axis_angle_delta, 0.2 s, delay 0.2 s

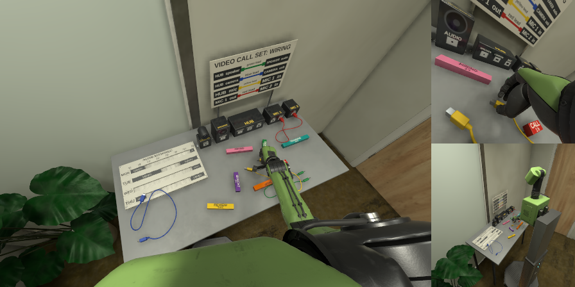R 517 -312 21, 19 -2 -98, 94 -28 19, 17, tips 14 31 124, 23 63 125, 6 63 126, -10 41 65. Base. Head -9 57. Camera 119 -11 845, 53 -8 -84, -15 -99 0

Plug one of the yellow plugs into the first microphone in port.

position: -0.5 -1.6 2.4; rotation: -0.70 -0.27 -0.66 1.4; thumb: 0.0 0.0 0.0; index: 0.0 0.0 0.0; middle: 0.0 0.0 0.0; ring: 0.0 0.0 0.0
head: 0.1 0.0
